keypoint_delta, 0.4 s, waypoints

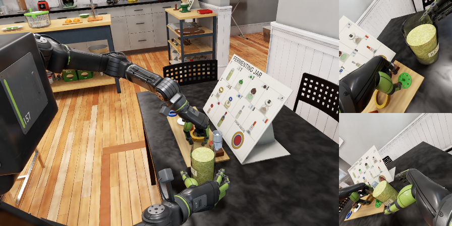R 61 507 526, 7 27 96, 100 1 -7, 96, tips 15 -9 124, 21 102 125, 4 103 125, -13 103 122, -28 101 104. L 64 540 720, 0 100 0, -97 0 26, 16, tips 15 -25 124, 15 -68 125, 6 -44 74, -10 -41 66, -22 -39 60. Base. Camera 610, -3 50 87, 100 7 0

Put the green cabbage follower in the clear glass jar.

R505505536501500499501499500t500500500i500500500m500500499l500500500 L500516501505501497496501500t500500500i500499499r500500500l500500500 B500500500
